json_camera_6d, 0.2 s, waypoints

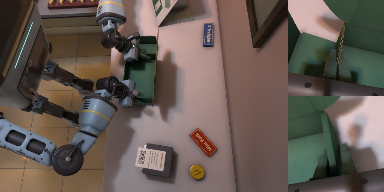R -12 20 1020, 62 29 73, -8 95 -30, 19. L 18 -191 1080, 76 25 60, -7 95 -30, 2. Base. Camera 1005, -9 -30 -95
{"right": {"position": [-0.012, 0.020, 1.020], "rotation": [0.783, -0.126, -0.610, -0.084, 0.949, -0.304], "gripper": 0.019}, "left": {"position": [0.018, -0.191, 1.080], "rotation": [0.645, -0.186, -0.741, -0.070, 0.951, -0.300], "gripper": 0.002}, "base": [0.000, 0.000, 0.000]}

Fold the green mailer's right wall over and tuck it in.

{"right": {"position": [-0.011, 0.019, 1.017], "rotation": [0.786, -0.128, -0.605, -0.085, 0.947, -0.310], "gripper": 0.007}, "left": {"position": [0.019, -0.188, 1.095], "rotation": [0.644, -0.182, -0.743, -0.070, 0.953, -0.293], "gripper": 0.000}, "base": [0.000, 0.000, 0.000]}
